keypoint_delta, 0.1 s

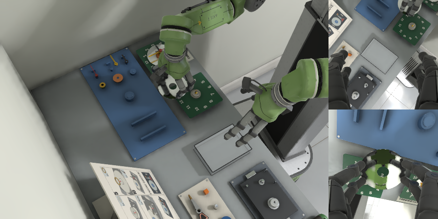R 34 967 632, -1 100 0, -75 -1 67, 67, tips 19 -41 147, 18 42 147, -18 43 147, -18 -44 147. L 212 841 453, -39 91 14, 38 2 93, 126, tips 18 74 147, 18 -74 147, -18 -74 147, -18 74 147. Base. Camera 1054, 1 87 49, 100 -1 0

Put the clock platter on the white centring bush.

R553503501495500514509501485t500510499i500485499m500485499r500516499 L500500500 B500500500
